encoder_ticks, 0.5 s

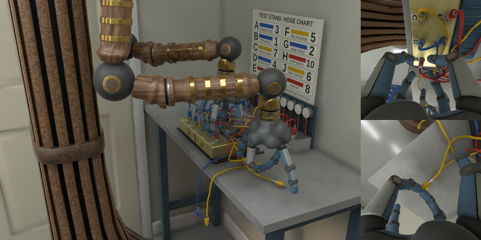R joints 0 -15 21 107 11 -91 -29, 412 -383 910, 7 9 -99, 98 16 8, 0, tips 0 -9 162, 114 0 178, 0 8 161, -114 0 178. L joints -30 6 -18 92 8 -103 -86, 387 -124 950, -14 0 -99, 71 70 -10, 53, tips 0 36 178, 36 0 179, 0 -36 178, -37 0 178. Torso joints 678. Camera -202 -1204 1485, 35 86 -38, 92 -39 -3
2051,1879,2289,3263,2176,1016,1712,0,0,-9,162,114,0,178,0,8,161,-114,0,178,1708,2116,1838,3097,2138,874,1071,53,0,36,178,36,0,179,0,-36,178,-37,0,178,678

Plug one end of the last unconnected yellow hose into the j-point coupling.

2078,1874,2280,3300,2267,953,1770,0,0,0,155,115,0,177,0,-5,151,-115,0,177,1720,2128,1850,3186,2166,784,1094,51,0,35,178,35,0,179,0,-35,179,-36,0,179,678
